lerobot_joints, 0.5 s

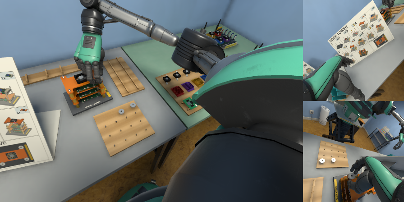R joints 73 43 -57 73 107 -108 -99, 493 -227 122, -1 3 -100, -65 76 3, 26, tips 15 26 124, 24 68 125, 6 68 125, -10 40 66, -21 39 59. L joints 59 116 -50 127 115 -48 -17, 384 372 213, 0 0 -100, -88 48 0, 96, tips 15 12 123, 21 -106 124, 4 -106 125, -13 -107 122, -28 -104 102. Torso joints 238. Base. Head -46 46. Camera 112 -57 483, 38 -50 -78, -71 -70 10
{"right_j1.pos": 72.9, "right_j2.pos": 43.3, "right_j3.pos": -57.0, "right_j4.pos": 72.9, "right_j5.pos": 107.2, "right_j6.pos": -107.7, "right_j7.pos": -99.0, "right_grip.pos": 28, "right_thumb_x.pos": 14.7, "right_thumb_y.pos": 26.3, "right_thumb_z.pos": 123.9, "right_index_x.pos": 23.6, "right_index_y.pos": 67.9, "right_index_z.pos": 125.1, "right_middle_x.pos": 5.8, "right_middle_y.pos": 67.8, "right_middle_z.pos": 124.9, "right_ring_x.pos": -9.6, "right_ring_y.pos": 40.2, "right_ring_z.pos": 66.0, "right_little_x.pos": -21.0, "right_little_y.pos": 38.7, "right_little_z.pos": 59.3, "left_j1.pos": 58.9, "left_j2.pos": 115.9, "left_j3.pos": -50.3, "left_j4.pos": 126.5, "left_j5.pos": 115.4, "left_j6.pos": -48.1, "left_j7.pos": -17.4, "left_grip.pos": 100, "left_thumb_x.pos": 15.1, "left_thumb_y.pos": 12.0, "left_thumb_z.pos": 123.1, "left_index_x.pos": 21.1, "left_index_y.pos": -105.7, "left_index_z.pos": 124.2, "left_middle_x.pos": 4.0, "left_middle_y.pos": -106.2, "left_middle_z.pos": 125.3, "left_ring_x.pos": -12.5, "left_ring_y.pos": -106.9, "left_ring_z.pos": 121.5, "left_little_x.pos": -28.1, "left_little_y.pos": -104.4, "left_little_z.pos": 102.2, "t1.pos": 237.9, "forward.pos": 0.0, "left.pos": 0.0, "turn_left.pos": 0.0, "pan.pos": -45.8, "tilt.pos": 46.1}

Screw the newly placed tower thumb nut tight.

{"right_j1.pos": 73.0, "right_j2.pos": 43.0, "right_j3.pos": -57.4, "right_j4.pos": 72.7, "right_j5.pos": 106.7, "right_j6.pos": -108.1, "right_j7.pos": -99.3, "right_grip.pos": 20, "right_thumb_x.pos": 14.7, "right_thumb_y.pos": 30.3, "right_thumb_z.pos": 123.9, "right_index_x.pos": 23.6, "right_index_y.pos": 64.3, "right_index_z.pos": 125.1, "right_middle_x.pos": 6.8, "right_middle_y.pos": 63.8, "right_middle_z.pos": 124.9, "right_ring_x.pos": -9.6, "right_ring_y.pos": 40.0, "right_ring_z.pos": 65.4, "right_little_x.pos": -20.8, "right_little_y.pos": 38.7, "right_little_z.pos": 59.4, "left_j1.pos": 58.9, "left_j2.pos": 115.9, "left_j3.pos": -50.4, "left_j4.pos": 126.6, "left_j5.pos": 115.4, "left_j6.pos": -48.0, "left_j7.pos": -17.4, "left_grip.pos": 100, "left_thumb_x.pos": 15.1, "left_thumb_y.pos": 12.0, "left_thumb_z.pos": 123.1, "left_index_x.pos": 21.1, "left_index_y.pos": -105.7, "left_index_z.pos": 124.2, "left_middle_x.pos": 4.0, "left_middle_y.pos": -106.2, "left_middle_z.pos": 125.3, "left_ring_x.pos": -12.5, "left_ring_y.pos": -106.9, "left_ring_z.pos": 121.5, "left_little_x.pos": -28.1, "left_little_y.pos": -104.4, "left_little_z.pos": 102.2, "t1.pos": 237.9, "forward.pos": 0.0, "left.pos": 0.0, "turn_left.pos": 0.0, "pan.pos": -45.8, "tilt.pos": 46.1}
